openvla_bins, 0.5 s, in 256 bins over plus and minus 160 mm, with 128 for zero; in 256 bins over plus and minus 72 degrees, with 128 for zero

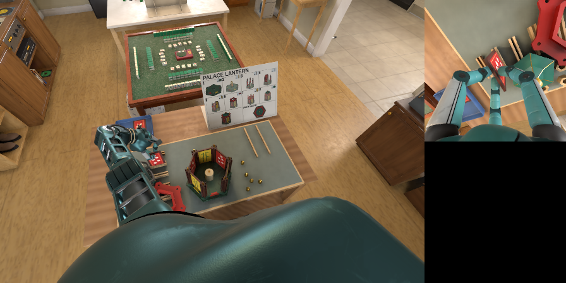R -271 51 877, 17 50 85, -68 68 -26, 14, tips 0 -15 153, 13 7 153, -13 8 153. Base. Head -37 57. Camera 893, 0 -54 -84

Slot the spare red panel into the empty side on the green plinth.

128 128 128 128 128 128 6 128 134 128 128 128 128 128 128 128 128 128 128 128 128
